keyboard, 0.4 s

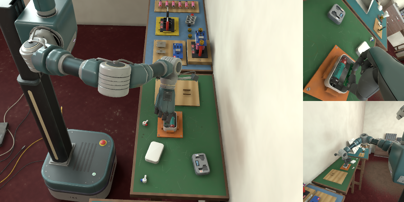R 57 1009 825, -13 99 0, -4 -1 -100, 3, tips 18 33 107, 18 58 108, 6 45 62, -10 43 56, -22 42 51. Base. Camera 1049, 0 74 68, 100 0 0

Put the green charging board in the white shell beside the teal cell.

> f14 s1 i1 l1 x3
